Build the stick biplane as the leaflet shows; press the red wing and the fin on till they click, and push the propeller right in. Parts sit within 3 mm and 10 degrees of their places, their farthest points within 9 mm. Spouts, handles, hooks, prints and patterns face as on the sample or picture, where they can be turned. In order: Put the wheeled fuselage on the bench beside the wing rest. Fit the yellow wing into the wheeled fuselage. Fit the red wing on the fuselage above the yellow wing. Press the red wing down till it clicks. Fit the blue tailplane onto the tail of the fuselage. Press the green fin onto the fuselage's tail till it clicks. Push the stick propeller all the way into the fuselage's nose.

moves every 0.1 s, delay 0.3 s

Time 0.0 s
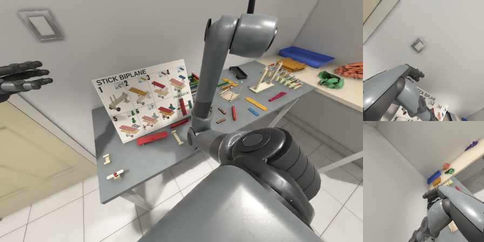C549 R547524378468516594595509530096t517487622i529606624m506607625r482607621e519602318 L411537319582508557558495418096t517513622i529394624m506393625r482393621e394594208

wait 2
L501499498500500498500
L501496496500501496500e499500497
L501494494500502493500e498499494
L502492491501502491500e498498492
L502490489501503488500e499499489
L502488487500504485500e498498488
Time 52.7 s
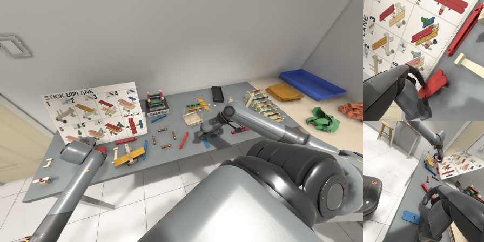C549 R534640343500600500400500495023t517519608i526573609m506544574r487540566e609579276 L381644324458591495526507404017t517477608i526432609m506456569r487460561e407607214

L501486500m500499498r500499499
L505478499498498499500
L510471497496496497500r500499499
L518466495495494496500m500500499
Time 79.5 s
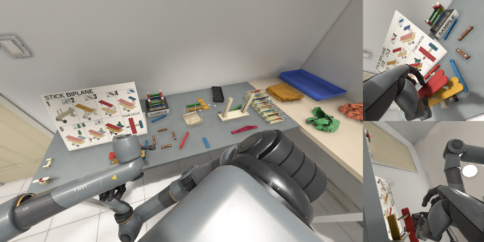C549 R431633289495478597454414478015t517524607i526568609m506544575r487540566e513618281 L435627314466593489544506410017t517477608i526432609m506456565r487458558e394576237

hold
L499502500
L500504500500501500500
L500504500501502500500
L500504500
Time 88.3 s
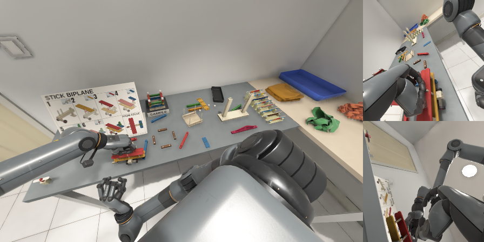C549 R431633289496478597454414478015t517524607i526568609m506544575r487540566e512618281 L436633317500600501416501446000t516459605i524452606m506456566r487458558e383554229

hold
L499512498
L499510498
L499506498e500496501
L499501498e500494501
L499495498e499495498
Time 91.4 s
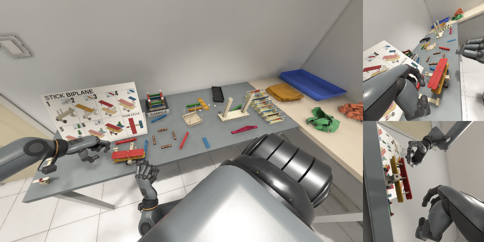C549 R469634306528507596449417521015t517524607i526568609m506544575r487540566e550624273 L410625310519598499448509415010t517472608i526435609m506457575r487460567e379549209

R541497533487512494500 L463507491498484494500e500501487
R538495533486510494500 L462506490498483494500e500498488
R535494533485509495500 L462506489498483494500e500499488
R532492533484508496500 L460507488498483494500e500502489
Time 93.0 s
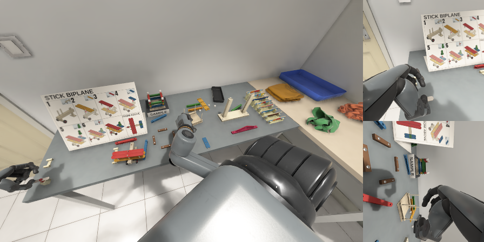C549 R510619350554566553440486579015t517524607i526568609m506544575r487540566e575616268 L345635289546585524544502410009t517472608i526436609m506457575r487460567e380554192

R497499512485488497500
R497499510486488499500
R497499507487487500500
R497500503487487501500
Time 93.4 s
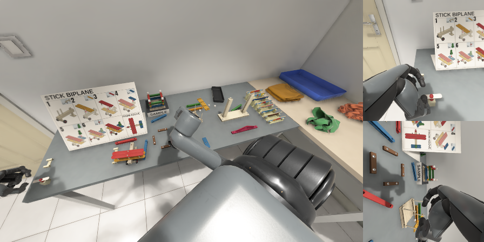C549 R508617355548575545427505569015t517524607i526568609m506544575r487540566e571618276 L341636286547584528551500414009t517472608i526436609m506457575r487460567e380555191

R497500500487486502500
R497500498488485503500
R498501496489485504500
R499503493490485504500e507497503
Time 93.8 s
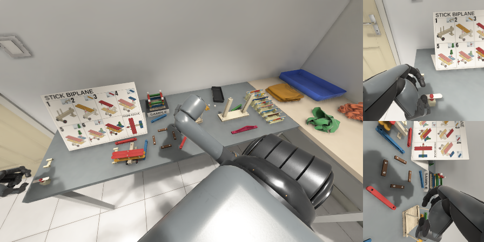C549 R507616357541582539417516553015t517524607i526568609m506544575r487540566e568618282 L341636286547584528551500414009t517472608i526436609m506457575r487460567e380555191

R501504490490485505500e509497500
R504505488490485505500
R506507486490485506500
R509510484491485506500
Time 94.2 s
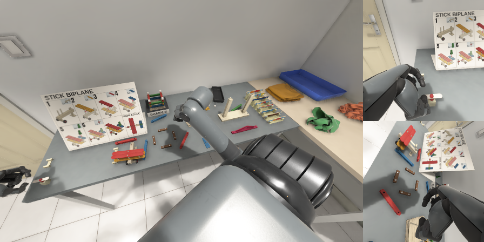C549 R506617355528590532406519527015t517524607i526568609m506544575r487540566e568617285 L341636286547584528551500414009t517472608i526436609m506457575r487460567e380555191

R513512483491486507500
R519516485490489507500
R526521488490492506500
R535526492490496505500 L500500500
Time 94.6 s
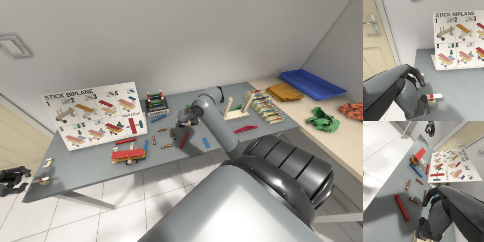C549 R508621348513596524401513502015t517524607i526568609m506544575r487540566e571617280 L341636286547584528551500414009t517472608i526436609m506457575r487460567e380555191

R540528496490500504500
R539526498491502502500e517491486
R534522500492502501500e519489491
R525515500495502501500e512492495
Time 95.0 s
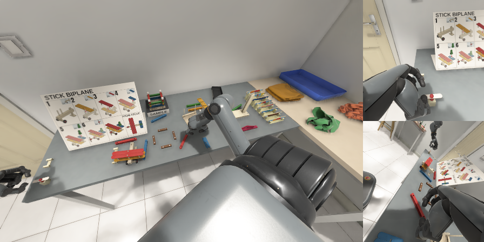C549 R520631343502599511400503492015t517524607i526568609m506544575r487540566e574617270 L341636286547584528551500414009t517472608i526436609m506457575r487460567e380555191

R516510500497502501500
R508505500
hold
hold
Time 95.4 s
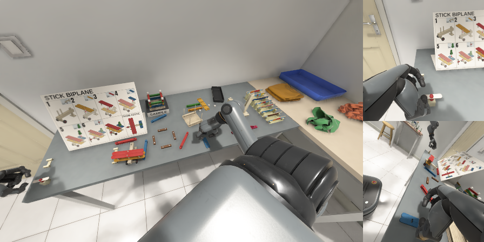C549 R533639343500600501400500494015t517524607i526568609m506544575r487540566e580613266 L341636286547584528551500414009t517472608i526436609m506457575r487460567e380555191

hold
R499503500
R499507501500499500500
R499511501
R500513501500499500500
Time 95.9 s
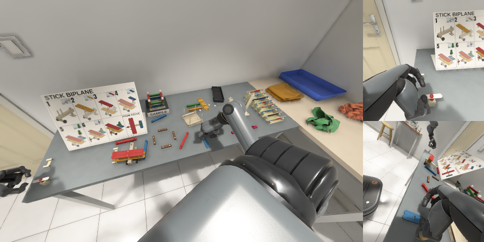C549 R534640343500600500400500495015t517524607i526568609m506544575r487540566e581613265 L341636286547584528551500414009t517472608i526436609m506457575r487460567e380555191

R500515500
R500515500
R500514500
R500511500
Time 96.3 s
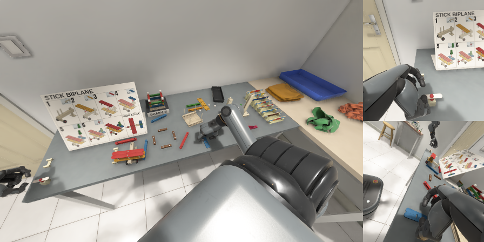C549 R534645343500600500400500493015t517524607i526568609m506544575r487540566e580613265 L341636286547584528551500414009t517472608i526436609m506457575r487460567e380555191

R500508500
R500505500
R500502500
hold
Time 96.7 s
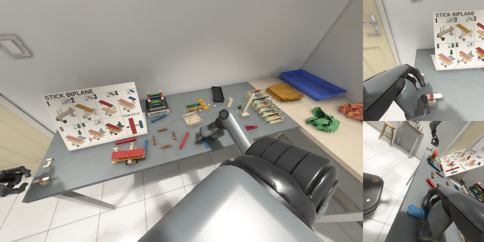C549 R534651343500600500400500493015t517524607i526568609m506544575r487540566e580614264 L341636286547584528551500414009t517472608i526436609m506457575r487460567e380555191

hold
Rt500505500i500495500
hold
Ri500495500
Ri500495500
Rt500498500i500498499
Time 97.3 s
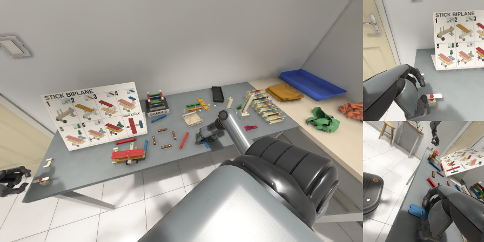C549 R534652343500600500400500493014t517525607i526567609m506544575r487540566e580614264 L341636286547584528551500414009t517472608i526436609m506457575r487460567e380555191

Rt501501499i500497498m500500498r500500498
Rm500500497r500500497
Rt501505499i500497499
Rt500504499i500496499m500500497r500500497
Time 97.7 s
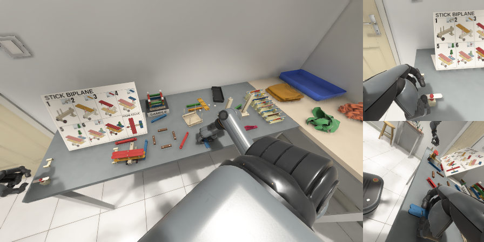C549 R534652343500600500400500493010t517527608i525562609m506544575r487540566e580614264 L341636286547584528551500414009t517472608i526436609m506457575r487460567e380555191

Rt500505498i500495498m500500497r500500497
Rt500506498i499494498m500500497
R500500500m500500497r500500497
R500499500
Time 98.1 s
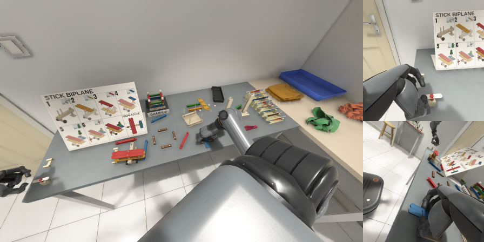C549 R534652343500600500400500493009t518528608i525562609m506544571r487540563e580614264 L341636286547584528551500414009t517472608i526436609m506457575r487460567e380555191

R500495500i500493497m500500497r500501497
R500489500
R498482500500502499500m500500497r500501498
R495476499499505499500
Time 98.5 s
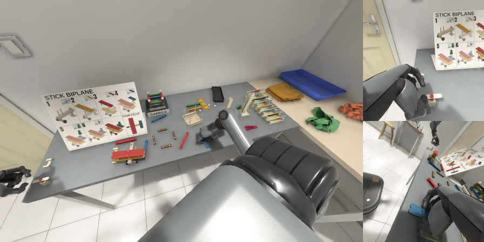C549 R534651343500600500400500493009t517528608i525562609m506544568r487540559e580614264 L341636286547584528551500414009t517472608i526436609m506457575r487460567e380555191

R489471499499509499500e495503502
R481470499499513498500m500501499r500501499e491505503
R474473499498515497500
R468478498498517497500
